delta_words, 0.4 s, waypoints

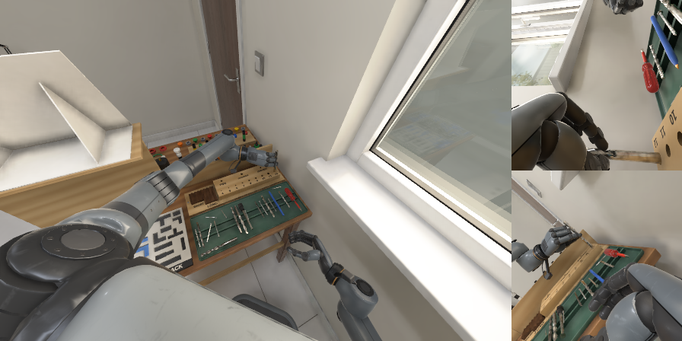R 126 609 208, -95 17 26, 29 16 94, 30, tips 17 23 123, 26 70 125, 6 70 124, -15 70 121. L 88 556 556, 79 45 42, -60 40 69, 0, tips 16 -35 123, 24 -55 124, 6 -45 64, -14 -42 57. Base. Head 20 48. Camera 666, 0 74 67, 100 0 0

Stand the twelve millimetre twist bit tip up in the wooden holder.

R right 0 open 1t500500500i500500500m500500500r500500500 L left 1 down 9 away 1 tipnear 1t507480493i498519491m500500500r500500500 B500500500
